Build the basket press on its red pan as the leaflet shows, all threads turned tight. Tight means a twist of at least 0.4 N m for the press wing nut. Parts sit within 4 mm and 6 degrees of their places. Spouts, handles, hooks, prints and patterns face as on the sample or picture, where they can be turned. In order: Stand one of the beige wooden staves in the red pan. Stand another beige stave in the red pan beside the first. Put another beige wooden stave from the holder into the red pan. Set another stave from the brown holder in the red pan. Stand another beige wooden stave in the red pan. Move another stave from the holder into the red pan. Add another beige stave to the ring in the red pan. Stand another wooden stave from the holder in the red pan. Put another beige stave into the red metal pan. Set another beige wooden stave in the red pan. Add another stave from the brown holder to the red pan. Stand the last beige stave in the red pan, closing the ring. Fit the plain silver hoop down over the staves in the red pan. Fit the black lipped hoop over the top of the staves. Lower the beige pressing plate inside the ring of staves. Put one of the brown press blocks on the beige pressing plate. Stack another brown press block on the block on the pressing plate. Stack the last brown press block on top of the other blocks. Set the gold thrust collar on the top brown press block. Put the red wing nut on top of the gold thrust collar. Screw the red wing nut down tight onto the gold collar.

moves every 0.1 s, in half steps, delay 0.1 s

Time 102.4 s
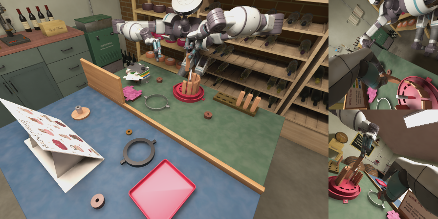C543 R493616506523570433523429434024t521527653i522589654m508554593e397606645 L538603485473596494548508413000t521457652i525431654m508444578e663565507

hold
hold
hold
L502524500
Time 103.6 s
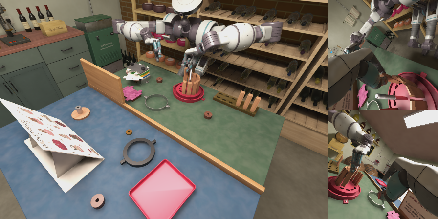C543 R493616506523570433523429434024t521527653i522589654m508554593e397606645 L539629485472596494547509412000t521457652i525431654m508444578e665575505

L500518502
L500512500
hold
hold
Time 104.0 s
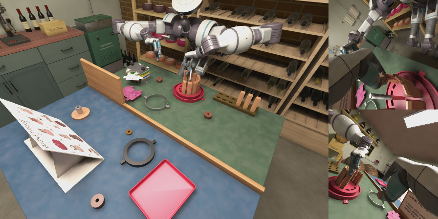C543 R493616506523570433523429434024t521527653i522589654m508554593e397606645 L539632485472596494547509412000t521457652i525431654m508444578e665576504

hold
L500502500t504473490i505525489m500500501
L500506500t505467486i506531485
L500510500t505466485i506532484
L500510500
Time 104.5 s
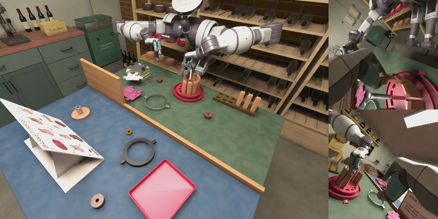C543 R493616506523570433523429434024t521527653i522589654m508554593e397606645 L539633485472596494547509412000t521456652i525431654m508444579e665577504

L500510498
L500510498
L500512498
L500512500
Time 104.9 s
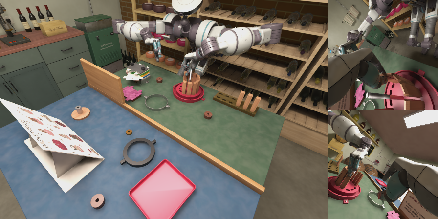C543 R493616506523570433523429434024t521527653i522589654m508554593e397606645 L539635485472596494547509412000t521455652i525431655m508444579e665577504

L500512500
L500512500
L500512498
L500512498
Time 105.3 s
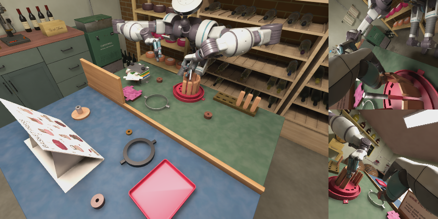C543 R493616506523570433523429434024t521527653i522589654m508554593e397606645 L539636485472596494547509412000t521455652i525431655m508444579e665578504

hold
L500500498
hold
L500502500
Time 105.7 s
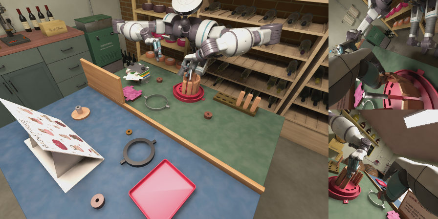C543 R493616506523570433523429434024t521527653i522589654m508554593e397606645 L538636485472596494547509412000t521455652i525431655m508444579e665577504

Lt506468486i506533484m500500499
hold
hold
Lt504480493i504521492
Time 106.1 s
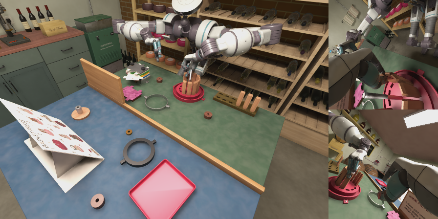C543 R493616506523570433523429434024t521527653i522589654m508554593e397606645 L539636485472596494547509412000t521455652i524431655m508444578e665578504

L500500498t501496499i501504499m500500501
Lt500501500i500499500
L500500500
Lt500500499i500500499
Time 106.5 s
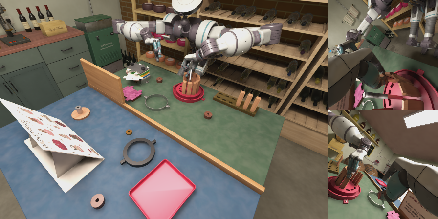C543 R493616506523570433523429434024t521527653i522589654m508554593e397606645 L539636485472596494547509412001t521458653i525429655m508444579e665577504

L500496500t500500499i500500499
L500480500t500503500i499496500
L502454500t501506501i499492500m500502504
L508422498500494500500i499493500m500501504
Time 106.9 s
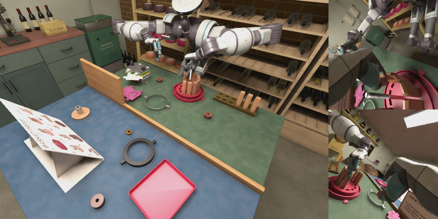C543 R493616506523570433523429434024t521527653i522589654m508554593e397606645 L539632485472596494547509412005t521460652i524425655m508445580e665576504

L520406494500484500500t500502501i499496500m500501509
L552420482500464500500m500499506
L584452470500446500500m500500504
L600486466500438500500m500500503
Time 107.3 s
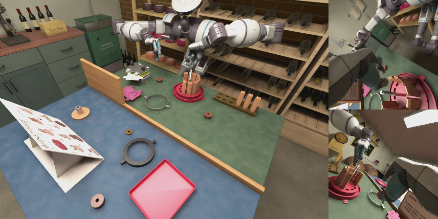C543 R493616506524570433523429434024t521527653i522589654m508554593e397606645 L548616481474596488566508426009t521463653i523421655m509445588e677583511

L598506464500436500500m500500503
L592516462500434500500
L592516458500432500500m500500503
L592514454500430498500
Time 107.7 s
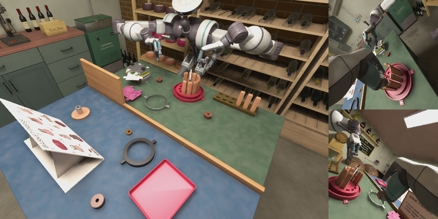C543 R493616506524570433523429434024t521527653i522589654m508554593e397606645 L569618473482596478593509463009t521462653i523421655m509446591e689617519

L592514448500430498500e510614532
L590514442500430498500e506584530
L588516436498430498500e508562530
L582514430498430496500e506540522
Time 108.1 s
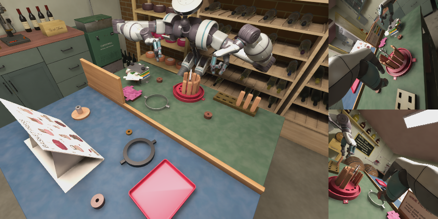C543 R493616506523570433523429434024t521527653i522589654m508554593e397606645 L588621461494596473599509512009t521462653i523421655m509446593e690637526

L578514426498430496500e506522516
L576512420498430496500e508504512
L574514418498430496500e506494506
L570512420498434498500e504484500
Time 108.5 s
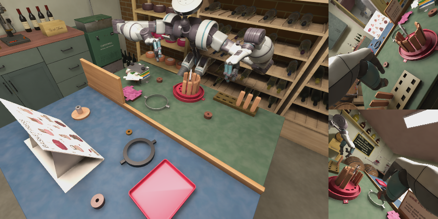C543 R493616506523570433523429434024t521527653i522589654m508554593e397606645 L604624445509596475581508558009t521462653i523421655m509446593e692640528

L562512426498440498500e504480498
L550510440498452496500
L534506458498466496500
L518504478498482496500
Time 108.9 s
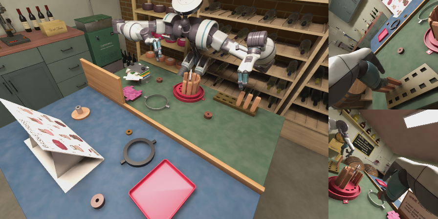C543 R493616506523570433523429434024t521527653i522589654m508554593e397606645 L615626433517596480556507583009t521462653i523421655m509446593e692637528

hold
L502500500498498498500
L500500500
hold
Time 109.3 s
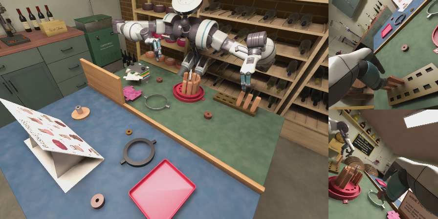C543 R493616506523570433523429434024t521527653i522589654m508554593e397606645 L616627432519596480553507585009t521462653i523421655m509446593e692636528

hold
hold
L498512500500502500500
L498526502
L498536502
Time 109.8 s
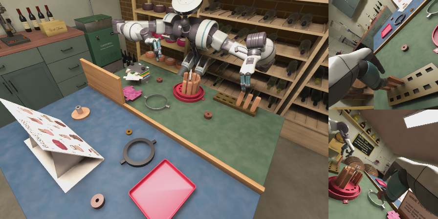C543 R493616506523570433523429434024t521527653i522589654m508554593e397606645 L616629432519596480554507584009t521462653i523421655m509446593e692637528

L500536500t500498500i500501500
L500532500t500495500i500504500
L500528500t500495500
L500518500t500495500i500505500
